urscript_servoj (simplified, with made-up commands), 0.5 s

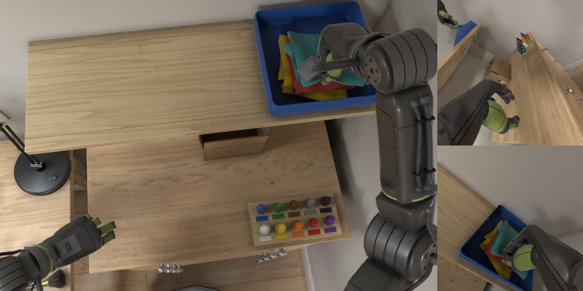R joints 103 46 -51 63 63 -102 12, 572 -406 451, -2 0 -100, 100 -8 -2, 0, tips 15 35 126, 24 47 125, 8 49 126, -10 43 56, -22 42 51. L joints 70 58 -77 126 73 -46 -12, 420 96 157, 29 -8 -95, -22 96 -15, 35, tips 15 -22 125, 24 -72 125, 6 -72 125, -10 -40 66, -21 -39 59. Torso joints 470. Base. Camera 284 -144 1044, 31 -8 -95, -22 -98 1
right: servoj([1.7956, 0.8069, -0.8928, 1.0972, 1.0934, -1.7762, 0.2069])
right: rq_move(255)
right: set_thumb([0.015, 0.035, 0.126])
right: set_index([0.024, 0.047, 0.125])
right: set_middle([0.008, 0.049, 0.126])
right: set_ring([-0.010, 0.043, 0.056])
right: set_little([-0.022, 0.042, 0.051])
left: servoj([1.2291, 1.0064, -1.3387, 2.1962, 1.2708, -0.7990, -0.2068])
left: rq_move(161)
left: set_thumb([0.015, -0.022, 0.125])
left: set_index([0.024, -0.072, 0.125])
left: set_middle([0.006, -0.072, 0.125])
left: set_ring([-0.010, -0.040, 0.066])
left: set_little([-0.021, -0.039, 0.059])
set_torso([0.470])
set_base([0.000, 0.000, 0.0000])

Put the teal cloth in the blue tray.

right: servoj([1.7664, 0.8212, -0.8931, 1.1223, 1.1016, -1.7800, 0.2174])
right: set_thumb([0.016, 0.055, 0.119])
right: set_index([0.021, 0.041, 0.123])
right: set_middle([0.006, 0.041, 0.122])
right: set_ring([-0.011, 0.042, 0.056])
right: set_little([-0.021, 0.041, 0.052])
left: set_thumb([0.015, -0.022, 0.124])
left: set_index([0.024, -0.071, 0.126])
